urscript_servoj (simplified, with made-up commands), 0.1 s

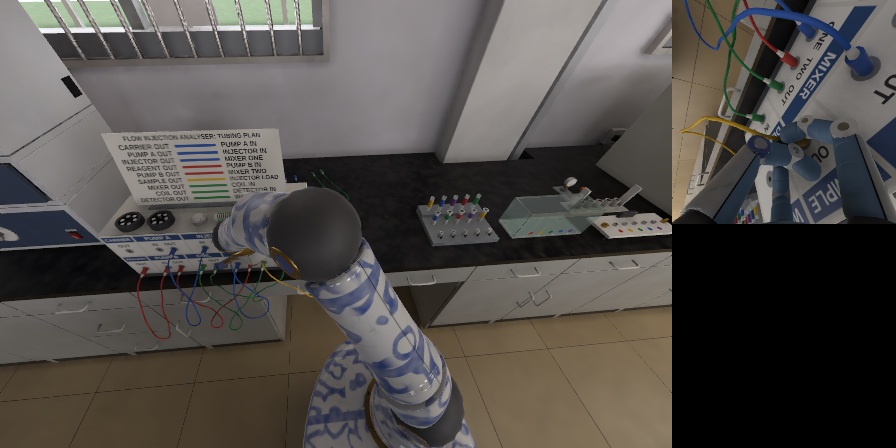R joints -53 29 -5 105 -36 33 78, 478 334 141, 47 -1 -88, 88 -2 47, 13, tips 0 28 103, 8 0 126, -8 0 126. Torso joints 543. Base. Head -5 47. Camera 19 144 747, 68 -6 -73, -9 -100 0
servoj([-0.9179, 0.5017, -0.0947, 1.8383, -0.6236, 0.5681, 1.3548])
rq_move(231)
set_thumb([0.000, 0.028, 0.103])
set_index([0.008, 0.000, 0.126])
set_middle([-0.008, 0.000, 0.126])
set_torso([0.543])
set_base([0.000, 0.000, 0.0000])
set_head([-0.0864, 0.8211])

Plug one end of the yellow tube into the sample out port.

servoj([-0.9183, 0.5030, -0.0951, 1.8374, -0.6241, 0.5674, 1.3556])
rq_move(201)
set_thumb([0.000, 0.028, 0.101])
set_index([0.022, 0.009, 0.136])
set_middle([-0.022, 0.009, 0.136])
set_base([0.000, 0.000, 0.0003])
